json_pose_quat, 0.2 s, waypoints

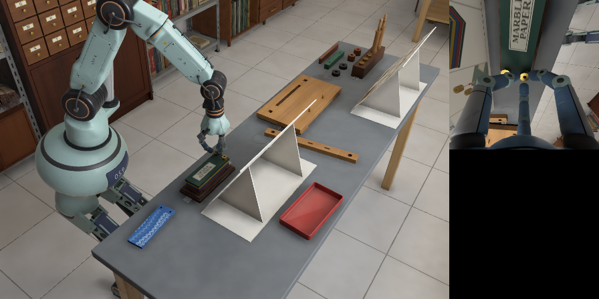R 403 68 85, 1 0 -100, -79 62 -1, 17, tips 0 -16 146, 15 8 146, -14 8 146. Base. Camera 813 -952 1004, -27 72 -64, 94 34 -1
{"arm": {"position": [0.403, 0.068, 0.085], "rotation": [0.003, -0.438, 0.899, -0.002], "gripper": 0.017, "thumb": [0.000, -0.016, 0.146], "index": [0.015, 0.008, 0.146], "middle": [-0.014, 0.008, 0.146]}, "base": [0.000, 0.000, 0.000]}

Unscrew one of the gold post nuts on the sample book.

{"arm": {"rotation": [0.001, -0.195, 0.981, 0.001], "gripper": 0.021, "thumb": [0.000, -0.019, 0.146], "index": [0.017, 0.009, 0.146], "middle": [-0.016, 0.009, 0.146]}}
